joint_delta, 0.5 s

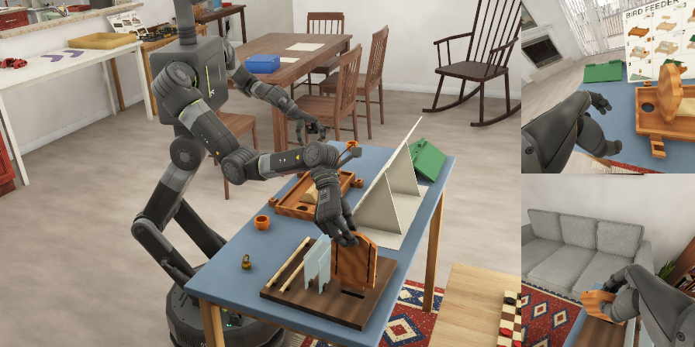R joints 43 14 21 68 -35 -75 87, 586 -570 186, 53 -14 -84, -25 -97 0, 10, tips 15 31 124, 24 56 126, 6 57 125, -10 40 59, -21 40 54. L joints 5 53 -37 133 8 -64 82, 372 188 113, 18 -33 -93, -96 -25 -10, 60, tips 15 -9 124, 24 -84 125, 7 -84 125, -9 -40 66, -21 -40 59. Torso joints 362. Base. Camera 655 -1562 860, -25 86 -44, 97 24 -8

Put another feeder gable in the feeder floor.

R509521490614677457265490t503526490i497487495m500489494r500502497l500502497 L499500500500499501500501t500500500i500500500m500500500r500500500l500500499 B500500500
